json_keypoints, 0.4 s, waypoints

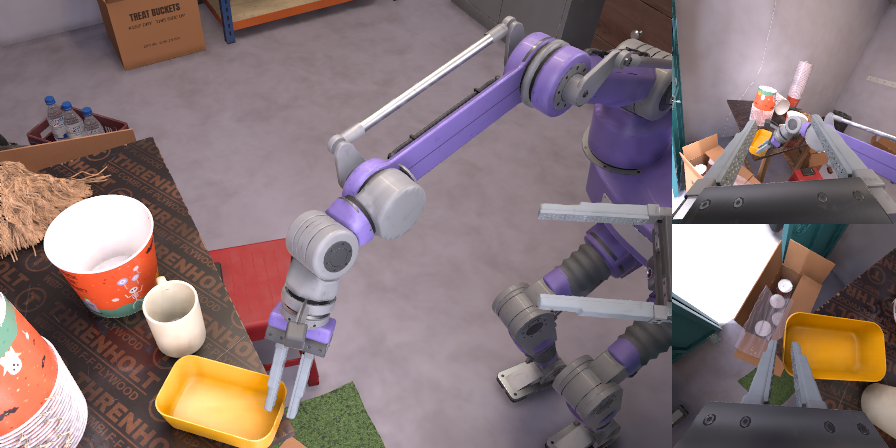R 733 42 54, 42 29 -86, 72 -69 11, 20. L 487 183 380, 81 -58 -7, -52 -77 38, 80. Camera 849 449 851, -30 -61 -73, -89 45 -1
{"right": {"points": [682.9, 7.3, 157.8, 718.3, 56.2, 52.1, 747.2, 28.5, 56.7]}, "left": {"points": [389.9, 253.3, 388.3, 461.2, 145.1, 399.0, 513.0, 221.7, 360.9]}}

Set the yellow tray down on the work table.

{"right": {"points": [639.0, -13.7, 209.4, 660.3, 48.6, 101.5, 717.2, -5.9, 110.4]}, "left": {"points": [389.7, 253.3, 388.4, 461.0, 145.1, 399.1, 512.8, 221.7, 361.0]}}
